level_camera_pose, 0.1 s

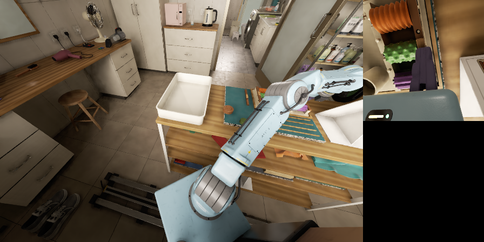R 702 419 541, 14 88 46, 96 -1 -26, 0. Base. Camera 493, 0 75 66, 100 0 0
R676605385514588546596499474000 B500500500

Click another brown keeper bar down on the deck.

R676607385513588545596500473000
